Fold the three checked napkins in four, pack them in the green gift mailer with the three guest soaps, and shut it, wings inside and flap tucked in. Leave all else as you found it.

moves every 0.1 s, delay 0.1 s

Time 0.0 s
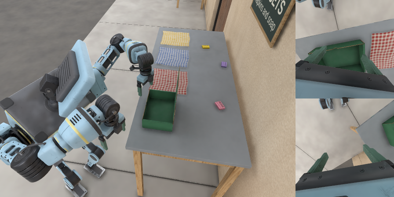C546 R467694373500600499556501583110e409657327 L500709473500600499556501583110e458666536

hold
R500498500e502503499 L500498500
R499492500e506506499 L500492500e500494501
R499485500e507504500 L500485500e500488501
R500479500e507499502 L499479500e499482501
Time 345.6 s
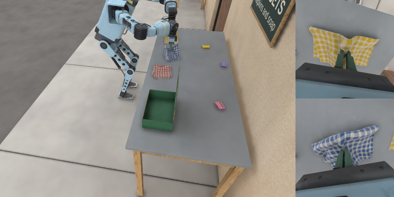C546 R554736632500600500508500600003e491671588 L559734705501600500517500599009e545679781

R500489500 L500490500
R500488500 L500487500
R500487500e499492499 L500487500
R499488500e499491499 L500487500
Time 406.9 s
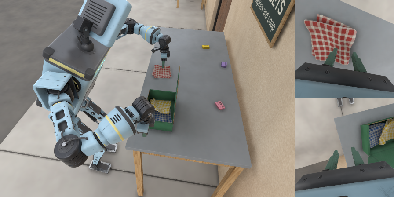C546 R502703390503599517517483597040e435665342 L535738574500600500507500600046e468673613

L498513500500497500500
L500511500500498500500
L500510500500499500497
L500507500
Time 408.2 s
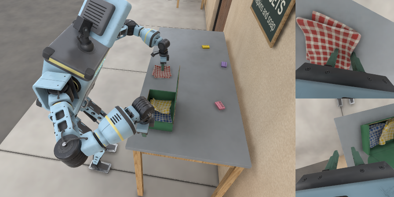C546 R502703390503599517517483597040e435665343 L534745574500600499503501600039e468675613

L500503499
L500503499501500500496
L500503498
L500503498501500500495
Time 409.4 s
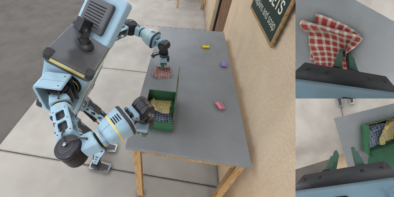C546 R502703390503599517517483597040e435665342 L534745571500600500503500600013e470675611

L499503497
L499503498
L499503499500500501496
L499503499
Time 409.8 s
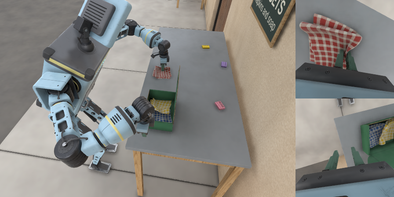C546 R502703390503599517517483597040e435665342 L534745570501600500503500600007e470675611

L499505499
hold
L499504499
L499503499
hold
L499502500500500500490
hold
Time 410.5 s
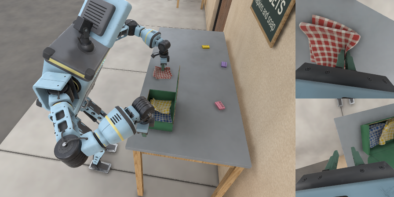C546 R502703390503599517517483597040e435665342 L534744569500600500503500600006e470675611

L499502500
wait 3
L499502500
L499500500
L499496499500501501500
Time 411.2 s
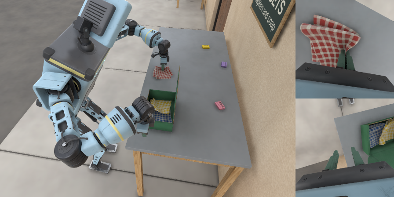C546 R502703390503599517517483597040e435665342 L534744569500600500503500600003e470674611

L500492498
L500489497500501500500
L500487497
L500487497500501500500
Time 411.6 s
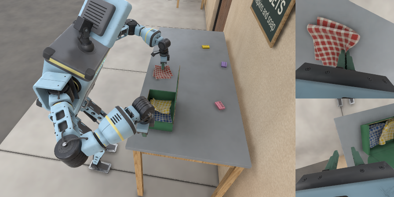C546 R502703390503599517517483597040e435665342 L534740568500600500504500600003e470674611

L500487497
L501487497500501500500
L500487497
L500489497
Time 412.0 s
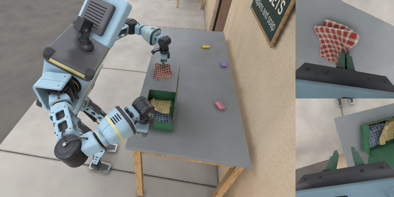C546 R502703390503599517517483597040e435665342 L534734567500600500506500600003e470672611

L500490498
L500493499500501500500
L501496499
hold
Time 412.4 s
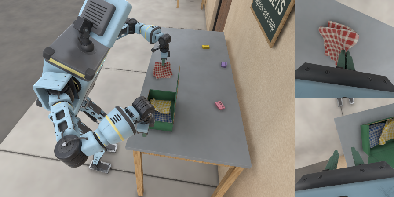C546 R502703390503599517517483597040e435665342 L534730566500600500507500600003e471672611

hold
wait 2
L499498499
L499496498
L500494497
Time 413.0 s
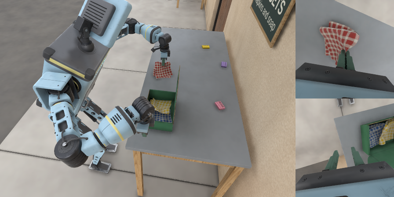C546 R502703390503599517517483597040e435665342 L534729566500600500507500600003e471671611

L500491496500501500500
L500489494
L499487493500501500500
L499486493500501500500
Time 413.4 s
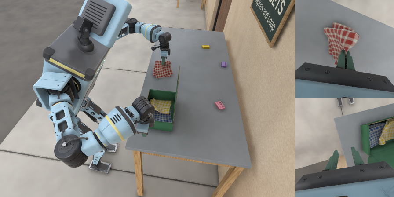C546 R502703390503599517517483597040e435665342 L534725564500600500508500600003e472671611

L500487494500501500500
L500489495500501501500
L500490495
L500492496500501500500
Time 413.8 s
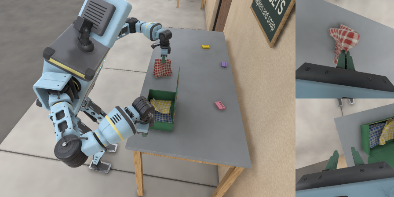C546 R502703390503599517517483597040e435665342 L534720561500600500509500600003e473669610

L500495498
L500498499
hold
hold
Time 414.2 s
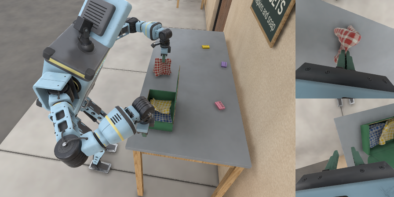C546 R502703390503599517517483597040e435665342 L534718560500600500510500599003e474669609

hold
hold
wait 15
L500498499
L500495497
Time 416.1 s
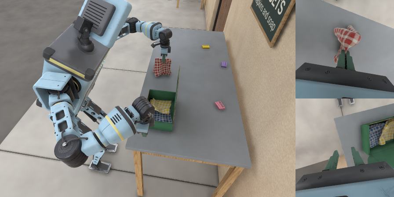C546 R502703390503599517517483597040e435665342 L534718560500600500510500599003e474669609

L500491493
L500487489500501500500e505493496
L500485486
L500485483499501500500
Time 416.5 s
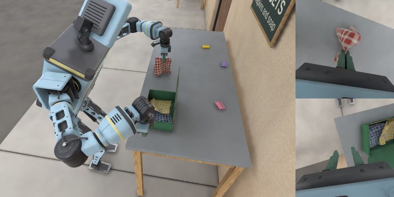C546 R502703390503599517517483597040e435665342 L534714558500600500511500599003e475667608

L500487481499502500500
L501489480500502500500
L500494478
L500497476500501500500
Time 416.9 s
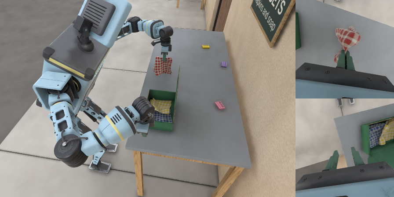C546 R502703390503599517517483597040e435665342 L534708550500600500513500599003e480666604

L500500474
L500501471500501500500
L500502468e515498483
L499503466499501500500e516497480
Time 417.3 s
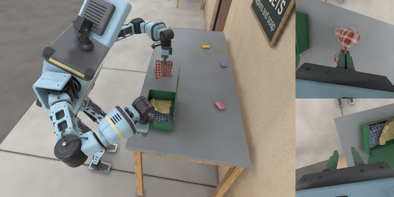C546 R502703390503599517517483597040e435665342 L534708538500600500514500599003e486666598

L499503466
L499503467500501500500
L498504470500502500500
L498503472
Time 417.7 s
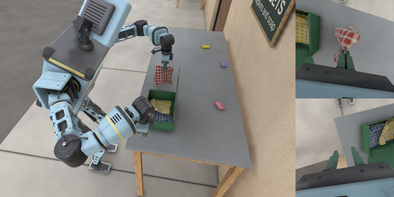C546 R502703390503599517517483597040e435665342 L533709523500600500516500599003e493665588

L498504476501500500500
L498505479502500499500
L498506481502500499500
L497507483503500500500
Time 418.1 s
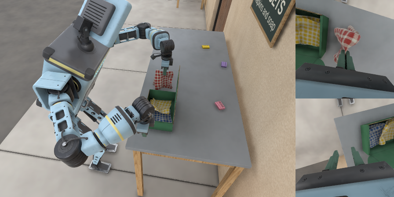C546 R502703390503599517517483597040e435665343 L532711512500600502517498599003e498666580

L497508484503500500500e508498482
L498508484503500499500
L498507485503501499500
L497507485503501499500
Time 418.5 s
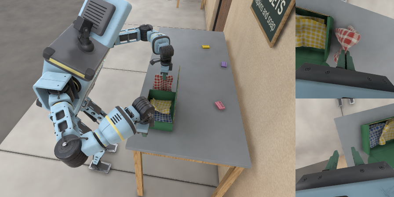C546 R502703390502599517517483597040e435665343 L531714505501600507517493598003e501666573

L497507485503500499500
L498507485503500500500
L498506486504500500500
L497505486504500499500
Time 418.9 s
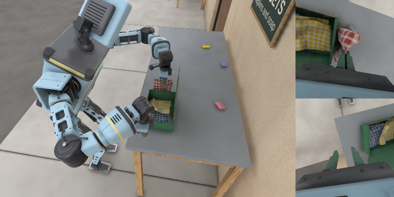C546 R502703390503599517517483597040e435665343 L530717498502599511517489598003e504667565

L497505486504500499500
L497505487505500499500
L498504487505500499500
L498504487504500499500
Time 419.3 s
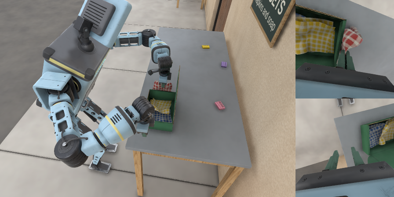C546 R502703390503599517517483597040e435665342 L529720492503598518517481597003e506668556

L498503489504500499500
L498503491503500499500
L499502494502500500500
L499502497502500500500
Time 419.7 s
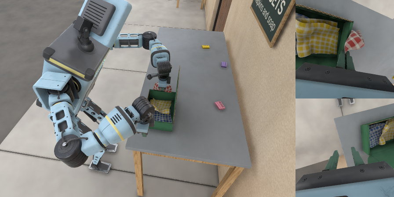C546 R502703390503599517517483597040e435665343 L528721487505597524516476596003e507668549

L500501498
hold
hold
hold
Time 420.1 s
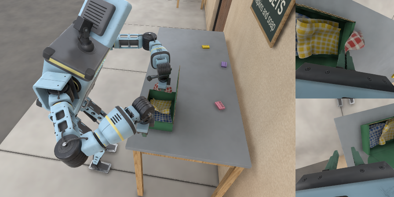C546 R502703390503599517517483597040e435665342 L528722486504597526516474595003e507668547

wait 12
L499500498e500493498
L499500495501500500500e500489494
L499499491502500500500e500489488
L498500487503500500500e500493482
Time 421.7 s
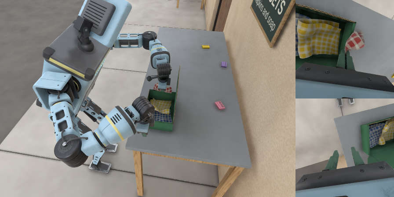C546 R502703391503599517517483597040e435665342 L528722485505596526516473595003e507666546

L497500484503500499500
L496501483503500499500
L497502483504500499500
L497503483504500499500e497495475
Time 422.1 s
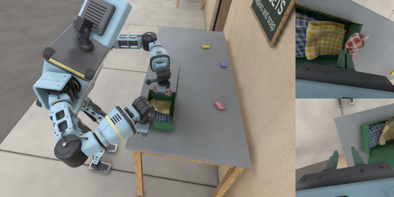C546 R502703390503599517517483597040e435665342 L527722479505595531516469594003e507664537

L497503483504501499500e496491475
L498502484503501499500e496494477
L498504484503500500500e495500479
L497505484502500500500
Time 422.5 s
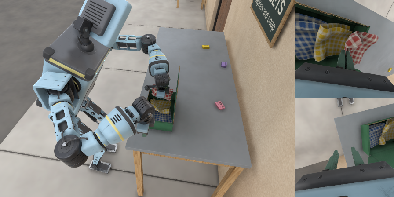C546 R502703390502599517517483597040e435665343 L526723471507593536516463592003e505662526

L497508485502500499500
L498508486503500499500
L498507488503500500500
L498507489502500500500
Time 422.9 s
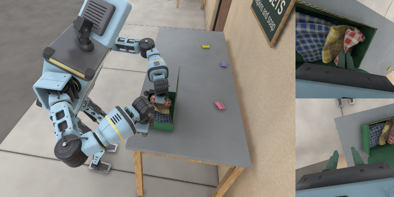C546 R502703390503599517517483597040e435665343 L525726464507591540516459590003e503664517

L498507490501500499500
L499507491501500499500
L499507492
L499507493501500500500
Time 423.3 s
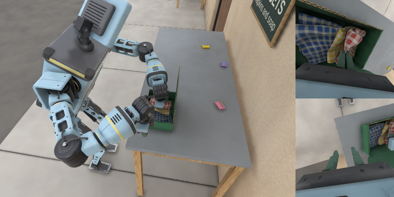C546 R502703390503599517517483597040e435665343 L524729460507590542515457589003e501667511

L499507494502500500500
L499507495
L499506496
L499505497501500499500
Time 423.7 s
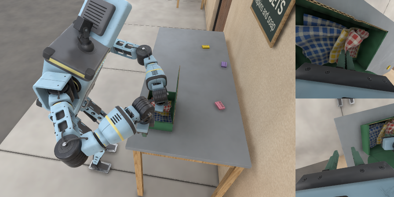C546 R502703390503599517517483597040e435665342 L523732457507590544515455588003e499669506

L499504498
L500503499
hold
hold
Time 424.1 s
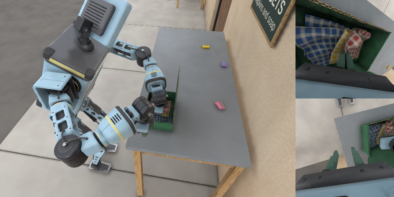C546 R502703390503599517517483597040e435665342 L523734456508589545515455588003e498670505

hold
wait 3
L500500498499500501500
L499500496498500501510
L499499495497500500509
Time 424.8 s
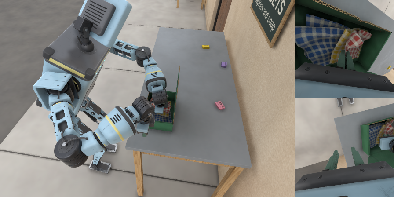C546 R502703390503599517517483597040e435665342 L523734456507590544515456588004e498670505

L499498495497500500511
L499498496496500501500
L499498496496500501515
L500497495496500501500
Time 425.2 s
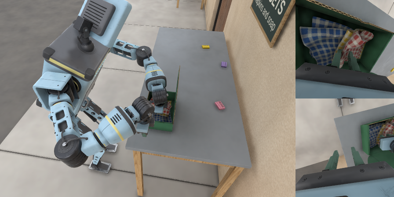C546 R502703390503599517517483597040e435665342 L523733454506592539515461591029e498670505

L499497494496500501511
L499497495496500500500
L499498495496500500500
L499499493496500501500
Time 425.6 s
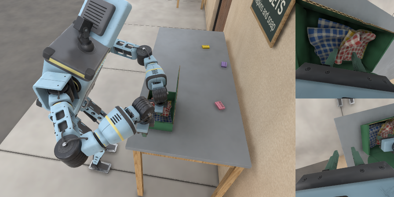C546 R502703390503599517517483597040e435665342 L522732451506594533516466593045e499669507

L498500491497500501500
L498500489497500501500e497497494
L498500488497500501500
L498499488497500500500
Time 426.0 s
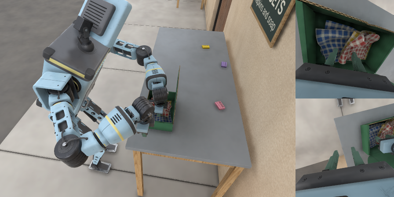C546 R502703390503599517517483597040e435665342 L522732447504596528516471594045e498669506

L498500489496500500500
L499499492496500501500
L499498495497500501500
L499494497497500500500
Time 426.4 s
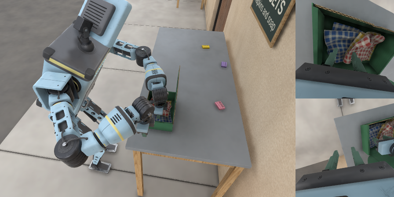C546 R502703390503599517517483597040e435665342 L521731443504597523516476596045e497669504

L498489499496500500500
L498482501496500501500
L497477502496500501500
L497475502496500501500
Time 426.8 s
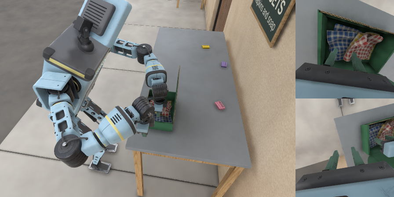C546 R502703390503599517517483597040e435665342 L520725443503598518517482597045e499667507

L497478502496500501503
L497481504497500501500
L497484507497500501505
L499485511497500500500e506490517
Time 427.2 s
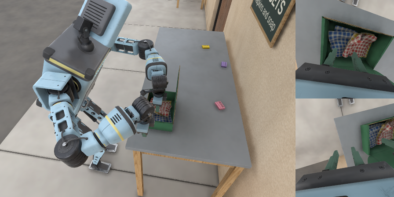C546 R502703390503599517517483597040e435665342 L518716444502599512517488598050e501662513

L500486514497500500503e506489520
L500487518497500501500
L500487522497500501500
L501488526497500501500
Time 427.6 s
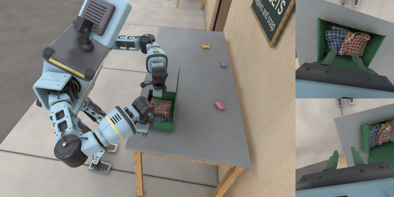C546 R502703390503598517517483597040e435665342 L518710451501600507517492598053e504659522

L501489529498500501505
L501490531498500501500
L502490533497500501503
L503491536497500501500e500496541
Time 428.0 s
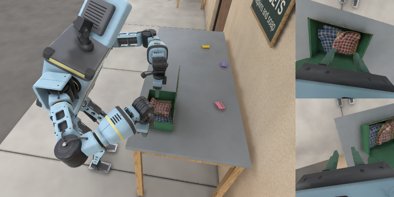C546 R502703390503598517517483597040e435665342 L519705464501600503517497598061e506657537

L502493535498500501500
L501497522499500500500
L500499507
hold
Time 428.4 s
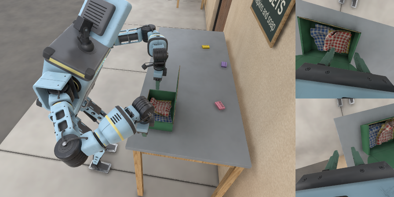C546 R502703391503599517517483597040e435665342 L519703476500600500517500599061e506657552

hold
R499500501500500499500 L500500505
R498499501500500499503 L500500511499500499503
R496498501499501499500 L500500521499500497500
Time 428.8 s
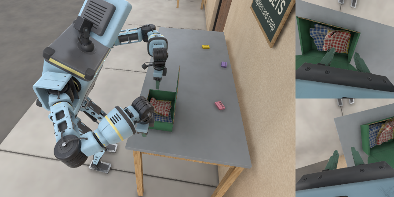C546 R501703391503598517517483597041e435665342 L519702478500600500517500598061e506657553

R494498501498501498500 L500499530499500495500
R492498502498500497500 L499499538499500494500
R491497503498500497505 L499499542499500493503e486497545
R490497502498501497500 L499499544499500493500
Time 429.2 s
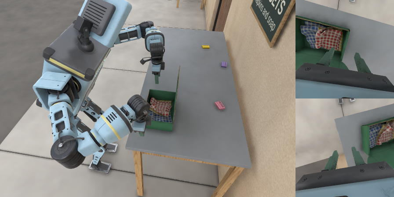C546 R498702391507599514517485597048e433665341 L519702492509600498517500599067e503657566

R490498502498501497503 L499498544499500493500
R491498502498500498500 L499499544499500494500
R491497502498500498503 L499499545499500494504
R491497502498500497500 L499499545500500493500
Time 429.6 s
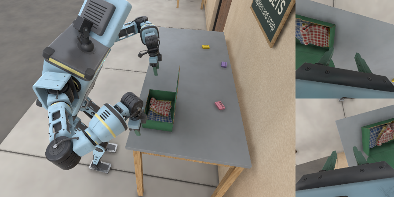C546 R494701392511599511517487598054e429664340 L519702511519598496517501598071e494658586

R490497502498500497503 L499498544500500493500
R490497502498501498500 L499498544499500493500
R491498502498501498500 L499499543499500493504
R492498502498500497500 L499499539499500494500
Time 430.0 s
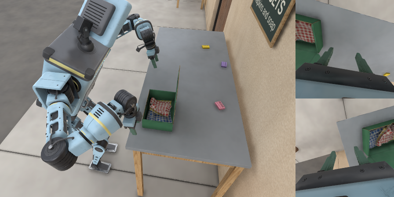C546 R490700393515598508517489598057e426664339 L518701531530595494517500598075e479661605

R493498501498500498500 L499499534499499495500
R495498501499500499500 L499499524500499497500
R497499501499500499503 L500499514500500498500
L501500506
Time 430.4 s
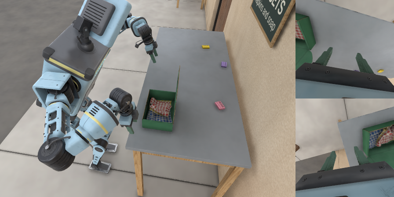C546 R487699394518598506517491598057e424663338 L518701544536593493517500599075e464663615

hold
hold
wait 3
B500501499
B501504497
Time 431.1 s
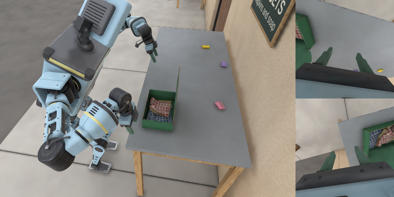C546 R487699394519598505517491598060e423663338 L518701545537593493517500599075e462663616

B503508493
B505513489
B507517485
B508520481
